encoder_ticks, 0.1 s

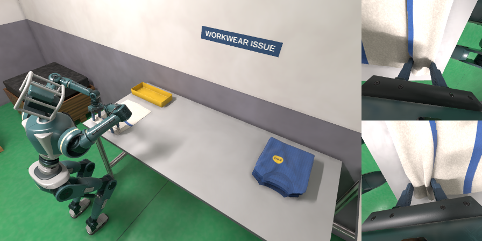R joints 118 28 -123 116 107 -64 -14, 382 -105 820, -2 -1 -100, 100 -1 -2, 46. L joints 112 31 -119 106 117 -75 -26, 383 120 824, -24 0 -97, -97 0 24, 43. Torso joints 259. Base. Camera -273 -1182 1923, 62 43 -66, 58 -82 0
3396,2369,643,3363,3269,1317,1891,46,3321,2404,699,3259,3382,1196,1750,43,259,0,0,2048

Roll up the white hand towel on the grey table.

3397,2369,643,3364,3269,1317,1892,46,3332,2411,694,3289,3360,1214,1774,40,258,0,0,2048
